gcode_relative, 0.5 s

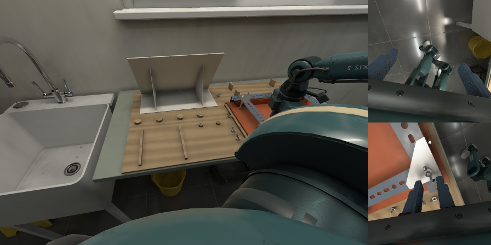R 185 -554 112, -1 0 -100, -74 67 0, 25. L 278 366 289, 1 0 -100, 62 -78 1, 110. Base. Head -39 43. Camera 94 -52 481, 57 -46 -68, -63 -78 0

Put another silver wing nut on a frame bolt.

T1 G91 G1 X26.2 Y24.1 Z2.1 A-0.1 B0.1 C35.8 S25.0
